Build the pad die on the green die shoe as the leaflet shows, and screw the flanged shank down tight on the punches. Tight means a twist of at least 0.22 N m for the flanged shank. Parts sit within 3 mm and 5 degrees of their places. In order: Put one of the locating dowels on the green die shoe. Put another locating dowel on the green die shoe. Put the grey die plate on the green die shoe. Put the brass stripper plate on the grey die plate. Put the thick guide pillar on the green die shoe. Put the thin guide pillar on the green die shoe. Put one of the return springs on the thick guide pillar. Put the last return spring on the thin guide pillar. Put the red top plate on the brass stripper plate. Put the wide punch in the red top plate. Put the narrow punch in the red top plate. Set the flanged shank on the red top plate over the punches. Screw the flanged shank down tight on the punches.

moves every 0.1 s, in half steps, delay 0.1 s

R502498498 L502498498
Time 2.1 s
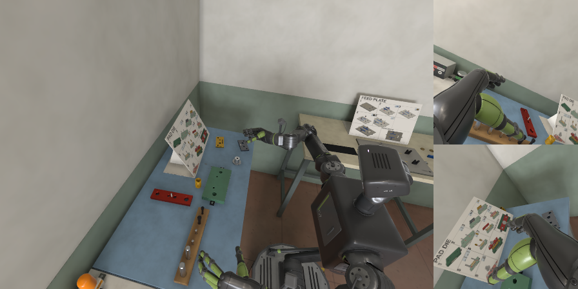C541 R550661460405530496502518598096t515488623i521606624m504606625r487607622l472604602e644670486 L515655314466531589593527526096t515512623i521394624m504394625r487393622l472396602e581716254

R502494498 L502494498
R500480500e500482500 L500480500e500482500
R500464500e500464500 L500464500e500464500
R500452498e498456500 L502450498e498454500
R502446498e494458500 L502446498e494450500
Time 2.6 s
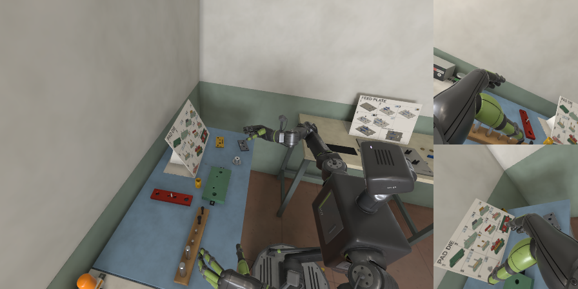C541 R550654460405530496502518598096t515488623i521606624m504606625r487607622l472604602e643664486 L515648314466531589593527526096t515512623i521394624m504394625r487393622l472396602e580709254

R502448500e496456500 L500448498e496452500
R502456500e502456500 L500456500e500458500
R502460500e502458500 L502462500e504462500
R502468498e506458500 L502470500e510470500
R502484498e506474500 L502484498e508484502
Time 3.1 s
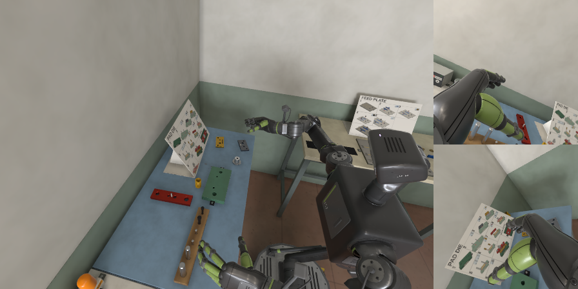C541 R550643460405530496502518598096t515488623i521606624m504606625r487607622l472604602e643653486 L515637314466531589593527526096t515512623i521394624m504394625r487393622l472396602e581697254

hold
hold
hold
hold
hold
B503495500
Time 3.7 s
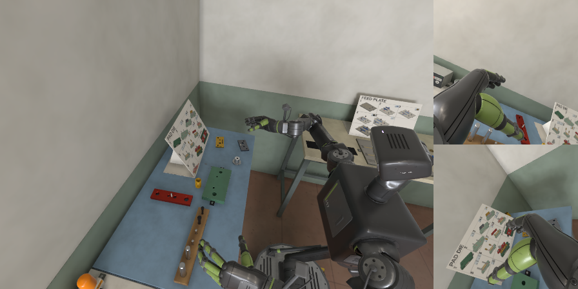C541 R550642460405530496502518598096t515488623i521606624m504606625r487607622l472604602e644652486 L515636314466531589593527526096t515512623i521394624m504394625r487393622l472396602e581697254

B508486500
B514475500
B520465500
B525457500
B528451501
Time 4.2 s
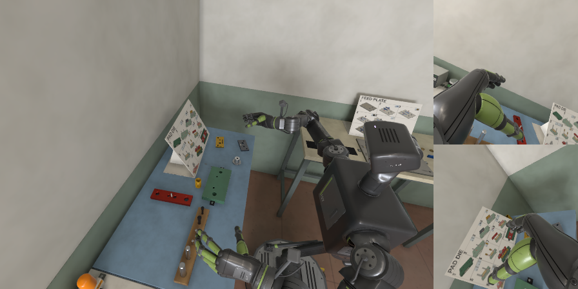C541 R546642472405530497502518598096t515488623i521606624m504606625r487607622l472604602e639651502 L511636326466531589593527526096t515512623i521394624m504394625r487393622l472396602e575697270

B530447501
B531445500
B531446500
B530448500
B527452500
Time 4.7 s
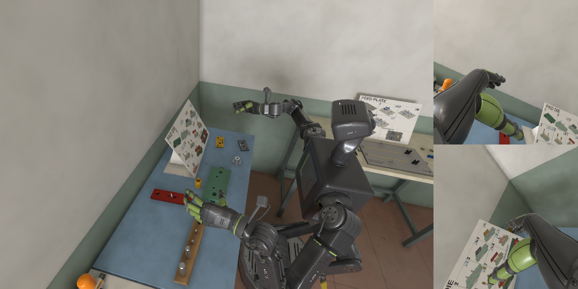C541 R534642505405530496502518598096t515488623i521606624m504606625r487607622l472604602e626652534 L499636359466531589593527526096t515512623i521394624m504394625r487393622l472396602e564697302

B523459500
B519467501
B514476501
B507487500
hold
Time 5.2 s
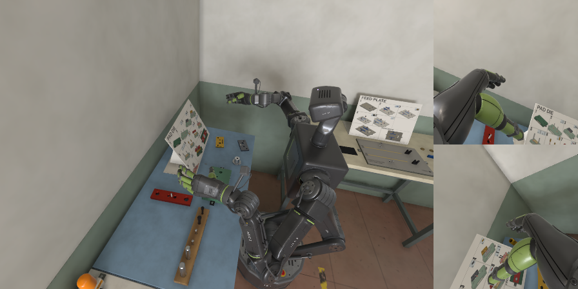C541 R527643525405530496502518598096t515488623i521606624m504606625r487607622l472604602e620652550 L492636378466531589593527526096t515512623i521394624m504394625r487393622l472396602e559697318

hold
hold
hold
hold
hold
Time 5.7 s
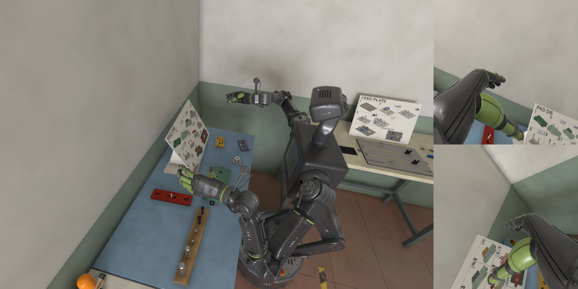C541 R527642525405530496502518598096t515488623i521606624m504606625r487607622l472604602e620652551 L492636378466531589593527526096t515512623i521394624m504394625r487393622l472396602e558697319

hold
hold
hold
Lr500501500
Li501500500m501500500r500518501l500505503
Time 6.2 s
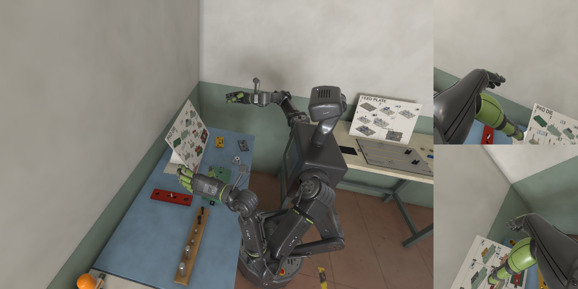C541 R527642525405530496502518598096t515488623i521606624m504606625r487607622l472604602e620652551 L492636379466531589593527526096t515512623i521394624m504394625r487393622l472396602e558697319

Li502500500r501547490l503533506
Lm502500500r502563461l507560489
Li502500500r502546449l507558460
Lr501519456l502531454
Lr501503480l501506468
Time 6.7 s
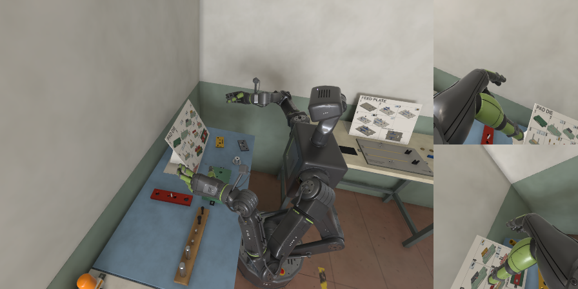C541 R527642525405530496502518598096t515488623i521606624m504606625r487607622l472604602e620652551 L492636379466531589593527526096t515512623i523395624m506394625r489459579l478461581e558697319

Lr501500494l500499489
L502500498t500496501i500506501m500505500r501500498l501500496
L500508494494504500500t500488501i500515501m500512500r500500498
L501518488488510499500t500489501i500514501m500512500
L499528482480516499500t500487500i500511500m500512500
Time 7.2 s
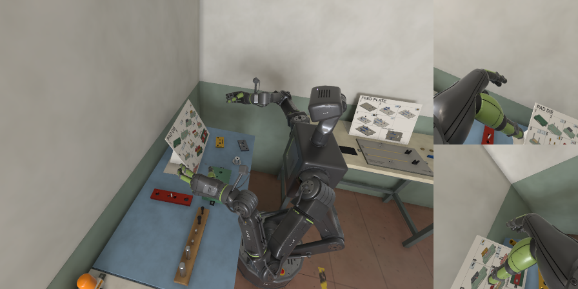C541 R527642525405530496502518598096t515488623i521606624m504606625r487607622l472604602e620652551 L492638378468534588593527523086t515505624i524405626m506402625r490460566l479461560e559696318

L497538476476520499500t500488500i500511500m500512500
L495542474474522499500t500487500i500511500m500512500
L497542476472524497500t500487500i500511500m500512500
L497542476472524497500t500488500i500512500m500512500
L497542476474522499500t500490500i500512500m500512500
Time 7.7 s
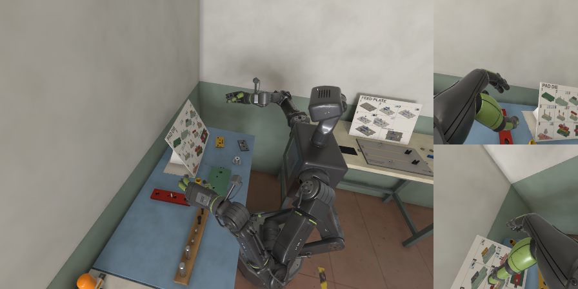C541 R527642525405530496502518598096t515488623i521606624m504606625r487607622l472604602e620652551 L491650372486555582596528498050t515486624i524422626m506420625r490460566l479461560e562692311

L497542476474522499500t500491500i500506500m500512500
R502498500 L497542476472522499500t500492500i500506500m500505500
L497542478472522499500t500497500m500504500
L497542478472522499500t500497500
L497544478474522503500t500497499i500503499m500504499
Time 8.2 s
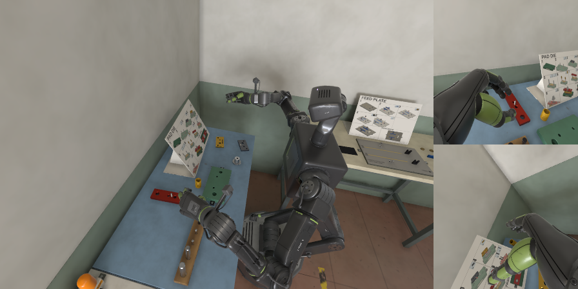C541 R527642525405530496502518598096t515488623i521606624m504606625r487607622l472604602e620652551 L490662365501572569594523474028t515475624i524433626m506432625r490460566l479461560e562688308

L499544478474522505500t500498500i500500499m500501500
L499546478474522509500i500499500
L499546478475522511500
L501546478475522513500
L501548478475522513500
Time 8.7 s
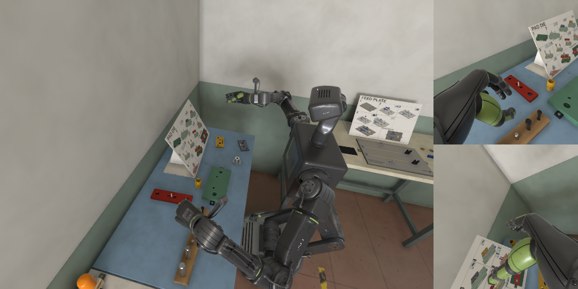C541 R527642525405530496502518598096t515488623i521606624m504606625r487607622l472604602e620652551 L489677358509589546583518447024t515473624i524433625m506434625r490460566l479461560e562685307

L501548478475522513500
L499548478475522513500
L501548478475522513500
L501548478475522513500
L501548478475522513500
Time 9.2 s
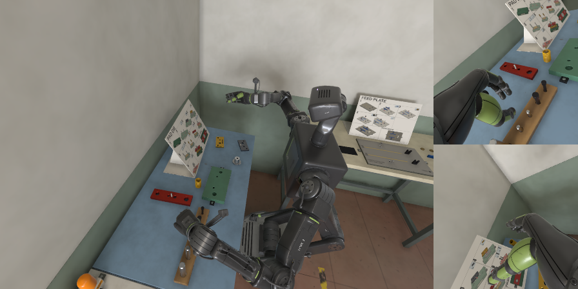C541 R527642525405530496502518598096t515488623i521606624m504606625r487607622l472604602e620652551 L489690351506597524569514429024t515473624i524433626m506434625r490460566l479461560e563685306

L501546480477522513500
L503538484481518511500
L503528488486512507500
L500514492492506504500
hold
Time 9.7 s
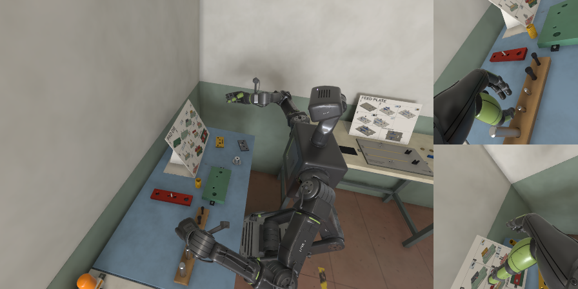C541 R527642525405530496502518598096t515488623i521606624m504606625r487607622l472604602e620652551 L488702346498600505554505416024t515473624i524433626m506434625r490460566l479461560e565686305

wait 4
L504496500
hold
L504496500
hold
hold
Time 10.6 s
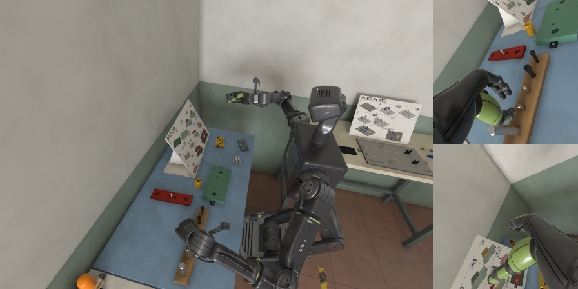C541 R527642525405530496502518598096t515488623i521606624m504606625r487607622l472604602e620652551 L489702345498600504553504416024t515473624i524433626m506434625r490460566l479461560e565686305

L506524498500502502500i500501500
L508550498t500495499i500503499m500502499l500500499
L506558498t500499500i500501500m500501500l500499500
L504550500t500496499i500502499m500502499l500500499
L502530500498500500500t500493498i499503499m500504499r500500497l500499498
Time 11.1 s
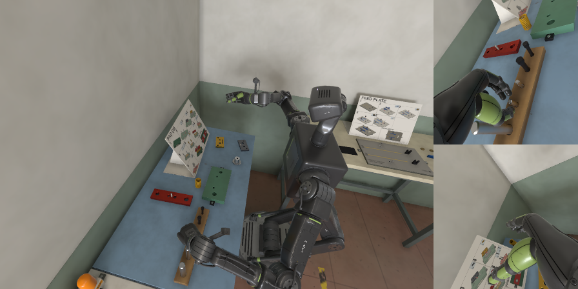C541 R527642525405530496502518598096t515488623i521606624m504606625r487607622l472604602e620652551 L490713345497600504553505415021t515471624i524435625m506435625r490460566l479461559e569690305

Lt500501500i500500501m501500500r500499500l501500500
Li500499501m500499501r500500501l500500501
L502498502
hold
L502498500
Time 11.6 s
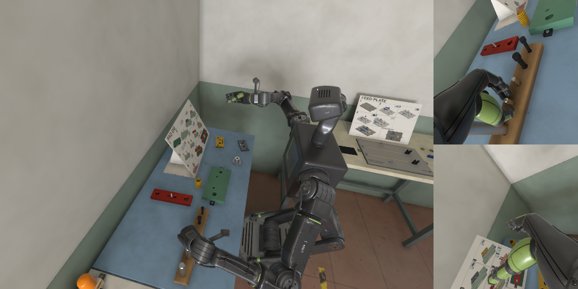C541 R527642525405530496502518598096t515488623i521606624m504606625r487607622l472604602e620652551 L489715345497600503553504415021t515471624i524435626m506435625r490460566l478461559e570691305

Lt500496501i500506500m500505500
hold
Lt500495500i500506500m500505500
Lt500494500i500506500m500505500
Lt500494500i500506500m500505500
Lt500495500i500506500m500505500
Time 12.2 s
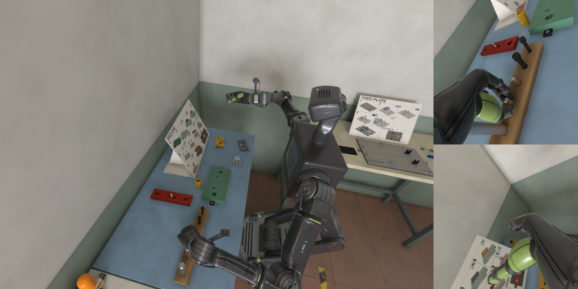C541 R527642525405530496502518598096t515488623i521606624m504606625r487607622l472604602e620652551 L490715345497600503553504415007t515465625i524443626m506442626r490460566l478461560e570691305

Lt500494500i500506500m500506500
Lt500497499i499503499m500501499
Lt500493497i499504498m500502498r500499499l501500499
Lt501491497m500502498r500500497l501500497
L502492500t501492497m500503498
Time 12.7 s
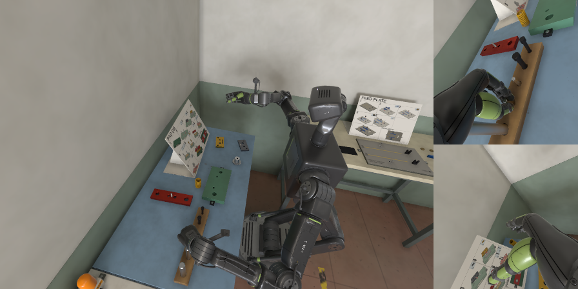C541 R527642525405530496502518598096t515488623i521606624m504606625r487607622l472604602e620652551 L490715345497600503553504415001t515462625i524447626m506445625r490460566l479461559e570691305

L502484500i499504499m500504498r500500497
L500474500m500505498r500500497l500500498
L502468500
L504462502r500500497l500499498
L508454508t501494498m500503498l501499498
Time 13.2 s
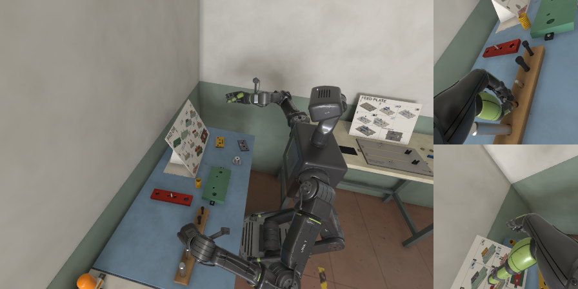C541 R527642525405530496502518598096t515488623i521606624m504606625r487607622l472604602e620652551 L490709345497600503553504415000t515462624i524447626m506445625r490460561l479461555e568688305

L519456527500498500500m500503499r500499498l500499498
L535466554500494500500
L549478574500490500500r500498499
L554486583502490500500e510520506
L554490587502490500500t501493498m499504498e501522514
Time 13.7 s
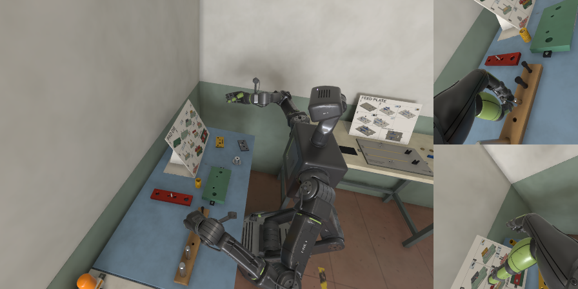C541 R527642525405530496502518598096t515488623i521606624m504606625r487607622l472604602e620652551 L498701358497600503557504418001t515462624i524447626m507445626r490459559l478459553e569689305

L550492588500490500500t501492498r499499499e489520521
L542492590500490500500i498505498l500499499e475520531
L534494594502490500500t500491497r500499498e464522542
L525496595502490500500e455524556
L519498597500490500500e449524568
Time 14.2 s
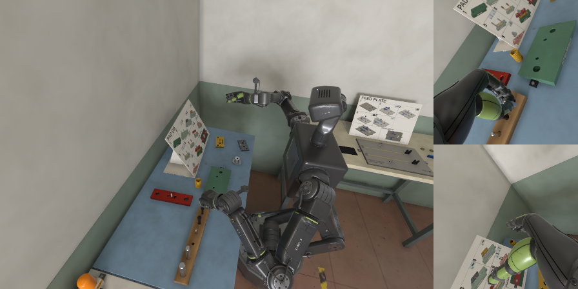C541 R527642525405530496502518598096t515488623i521606624m504606625r487607622l472604602e620652551 L509699383496600503565505424000t515461624i524447626m506446625r490457557l478458552e561695315

L513502601500490500500e446522578
L505504600502492500500e450520586
L501506596502492500500
L502510592500490500500
L503520572500492500500
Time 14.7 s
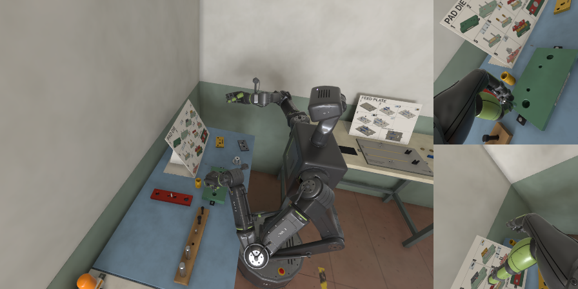C541 R527642525405530496502518598096t515488623i521606624m504606625r487607622l472604602e620652551 L511701411497600503571505430000t515461624i524447626m506446625r490457557l478458552e549700338

L502534540t501493498i499504498
L503534512
L502516498i499505498
L502502496t501494499i499504499m501502499r500501501
Ll501501501
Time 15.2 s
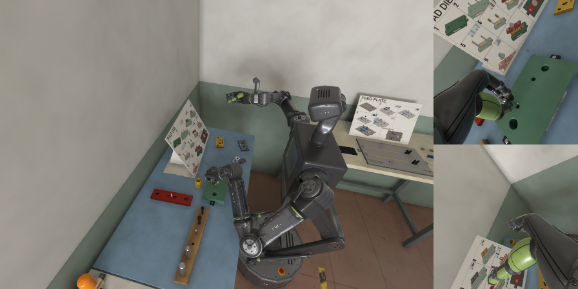C541 R527642525405530496502518598096t515488623i521606624m504606625r487607622l472604602e620652551 L512707419497600503573505432000t515461624i524447625m506446625r490457557l478458552e550703341

hold
Lr499500501
hold
L500498494
hold
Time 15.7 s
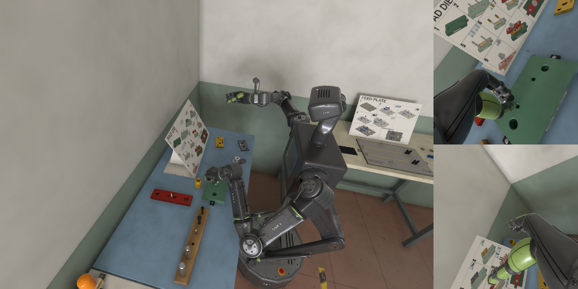C541 R527642525405530496502518598096t515488623i521606624m504606625r487607622l472604602e620652551 L511707419496600503573505432000t515461625i524447626m507445625r490458558l479459553e550703341

hold
hold
L502500500498498498500
L502502500494498496500
L502504500492500496500
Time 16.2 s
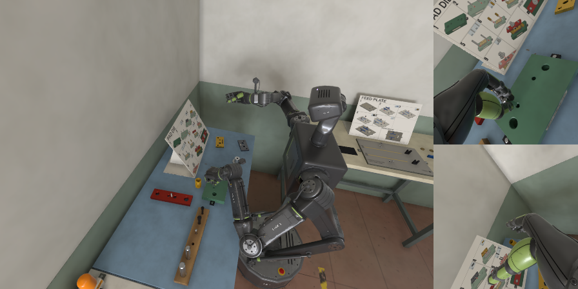C541 R527642525405530496502518598096t515488623i521606624m504606625r487607622l472604602e620652551 L511708419498600502573503432000t515461625i524447626m507445625r490458558l479459553e550703341

L502504500494502496500
hold
L502498498500500498500
hold
hold
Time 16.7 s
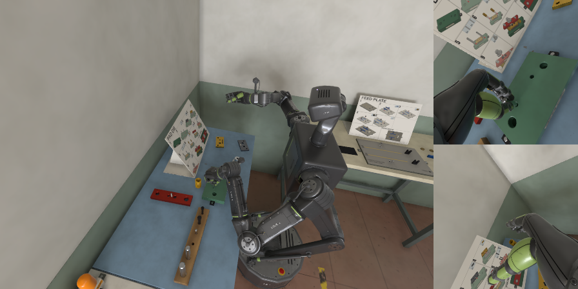C541 R527642525405530496502518598096t515488623i521606624m504606625r487607622l472604602e620652551 L512709419501600498573498432000t515461625i524447626m507445625r490458558l479459553e548702343

hold
L500498496
L500506496
L500514496
L502512498
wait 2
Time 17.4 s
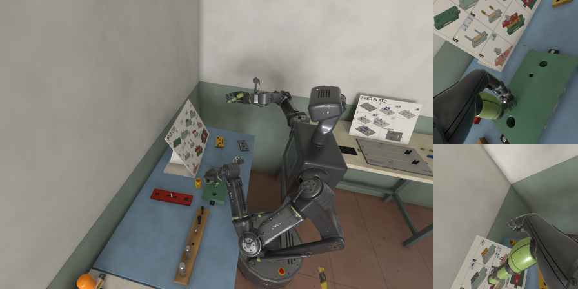C541 R527642525405530496502518598096t515488623i521606624m504606625r487607622l472604602e620652551 L511711419501600498573498432000t515461625i524447626m507445625r490458558l479459553e549703342

hold
L502512498
L502526498
L500520496
hold
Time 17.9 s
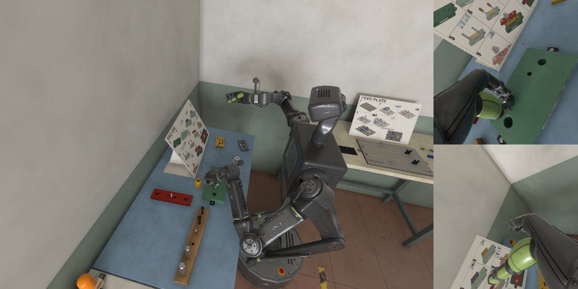C541 R527642525405530496502518598096t515488623i521606624m504606625r487607622l472604602e620652551 L512715419501600498573498432000t515461625i524447626m507445625r490458558l479459553e551704341

hold
Lt501494498r500500501
L500496498t500498498i499500499m500499499r500500502l501500502
Lt500506499i501490501m500493500l500500503
L502492498t500511500i500488500m500489500r500502504l500501503
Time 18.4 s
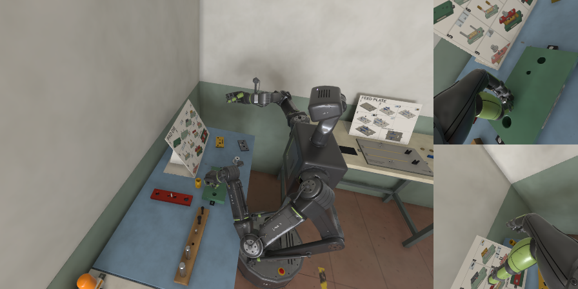C541 R527642525405530496502518598096t515488623i521606624m504606625r487607622l472604602e620652551 L511715419501600498573498432004t515463624i524445626m507443625r490458560l479460555e551704341

L502470498t500511500i500488500m500490500r500502504
L502446494t500507500i499494499r500501504l500500502
L497440476504500508500l500500502
L492448456505500518500r500500502
L487464433507500528500
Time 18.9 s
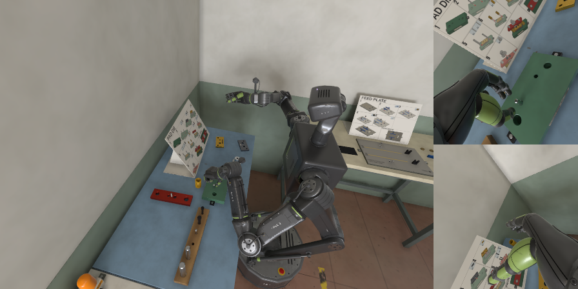C541 R527642525405530496502518598096t515488623i521606624m504606625r487607622l472604602e620652551 L510703414494600500573505432024t515473624i524434625m507433625r490460565l478460558e548700338

L482478419508500534500l501500501
L482484413508500536500
L482486413508500536500
L480486413509500530500l500501501
L478488413505500520500
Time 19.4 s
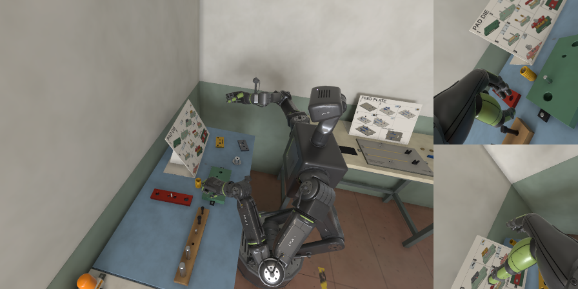C541 R527642525405530496502518598096t515488623i521606624m504606625r487607622l472604602e620652551 L504698392463593508567533433025t515473624i524434625m507433625r490460566l479461559e568698312

L472490413500500496500
L468490410495500474500
L466490410494500466500
L468496414494500464500
L475506427496502466500
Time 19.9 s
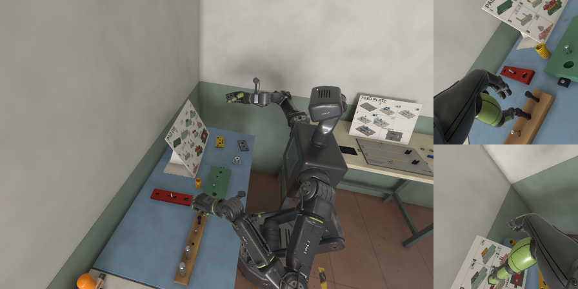C541 R527642525405530496502518598096t515488623i521606624m504606625r487607622l472604602e620652551 L496697368482598505572516432025t515473624i524434625m507433625r490460566l478461560e570682300

L481522441495502470500
L486548457497500482500
L493568474
L499568486
L500556494
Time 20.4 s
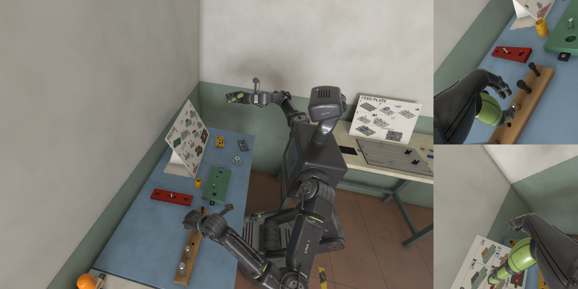C541 R527642525405530496502518598096t515488623i521606624m504606625r487607622l472604602e620652551 L492710357497600503573504432025t515473624i524434625m507433625r490460566l478461560e572683300

L502532500
L502508500500500502500
L502498500
L502498500
hold
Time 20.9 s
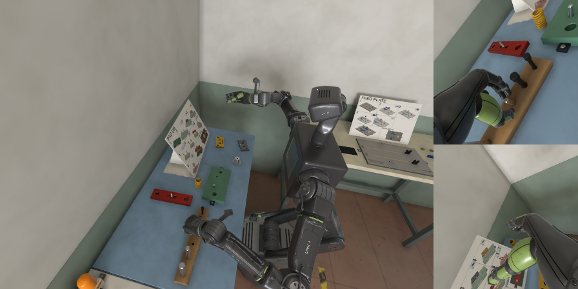C541 R527642525405530496502518598096t515488623i521606624m504606625r487607622l472604602e620652551 L492715357496600503573505432025t515473624i524434625m507433625r490460566l478461560e573684300

hold
hold
L500498502
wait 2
L502498500
hold
L504498500t500496500i500505500m500504500
L506500498
L506500498i500505500m500504500
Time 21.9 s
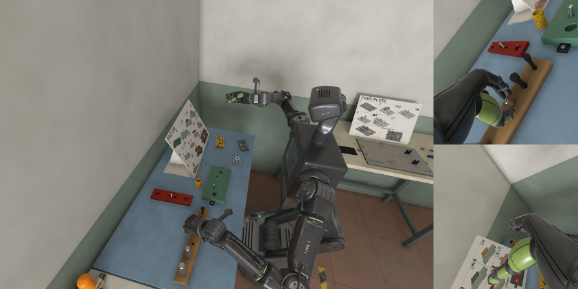C541 R527642525405530496502518598096t515488623i521606624m504606625r487607622l472604602e620652551 L492715357496600503573505432021t515471624i524436625m507435625r490460566l478461560e573684300

Lt500497500i500505500m500504500
Lt500497500i500505500m500504500
Lt500497500i500505500m500504500
Lt500497500i500505500m500504500
Lt500497500i500505500m500504500
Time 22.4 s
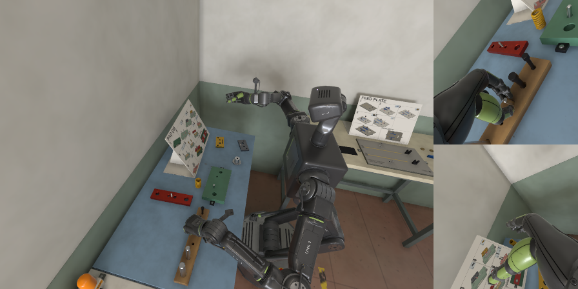C541 R527642525405530496502518598096t515488623i521606624m504606625r487607622l472604602e620652551 L493715357496600503573505432009t515467624i524443626m507441625r490460566l478461560e573684299

Lt500497500i500506500m500504500
Lt500496500m500505500
Lt499500500i500502499m499500500
Lt500496499i499502499m499501499l501500499
Lt501492497i499503498m499503498r500500497l501500497
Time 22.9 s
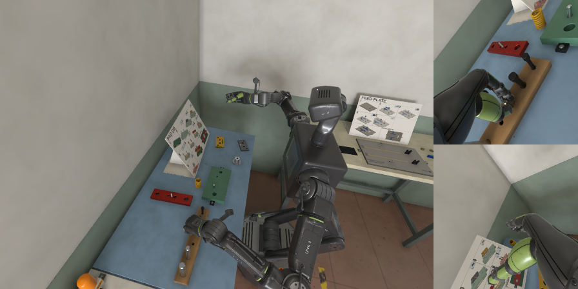C541 R527642525405530496502518598096t515488623i521606624m504606625r487607622l472604602e620652551 L493715357496600503573505432003t515465625i524449626m506445625r490460566l478461560e573684299

hold
L502492500t501496499i500502499r500500497
L502482500r500500497l501500497
L502474498
L502470498t500496499i499502500r500499497l500499498
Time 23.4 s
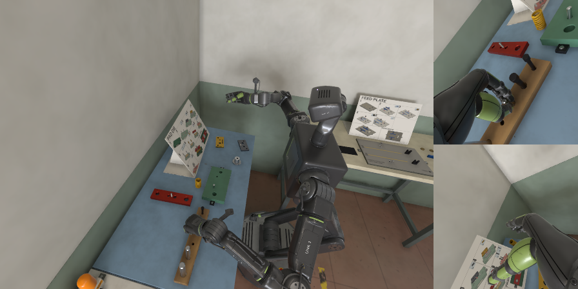C541 R527642525405530496502518598096t515488623i521606624m504606625r487607622l472604602e620652551 L493713357496600503573505432001t516463624i524450625m506445625r490460562l479461556e573683299

L504462502
L510452508t499496499l500499499
L525454525r500499499l500499499
L548468548t499495498m500504498r500499499
L565482567t500494498r500499499l500499499
